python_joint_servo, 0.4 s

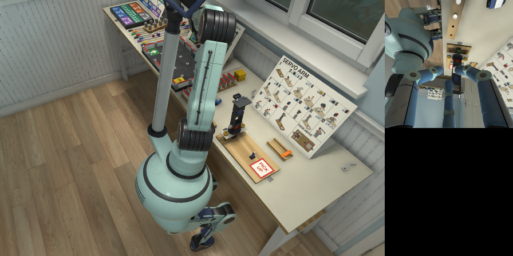R joints -69 10 106 -20 93 95, 160 260 993, -1 -55 -83, 95 -27 17, 28, tips 0 -22 147, 19 11 146, -19 11 146. Torso joints 145. Base. Camera -317 -556 1734, 29 59 -75, 91 -42 2
arm.servo_j([-1.203, 0.166, 1.856, -0.353, 1.630, 1.659])
arm.gripper.move(0.028)
arm.move_thumb(0.000, -0.022, 0.147)
arm.move_index(0.019, 0.011, 0.146)
arm.move_middle(-0.019, 0.011, 0.146)
torso.move(0.145)
base.move(0.000, 0.000, 0.000)

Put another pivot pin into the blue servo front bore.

arm.servo_j([-1.197, 0.302, 1.901, -0.367, 1.495, 1.923])
arm.gripper.move(0.029)
arm.move_middle(-0.019, 0.012, 0.147)
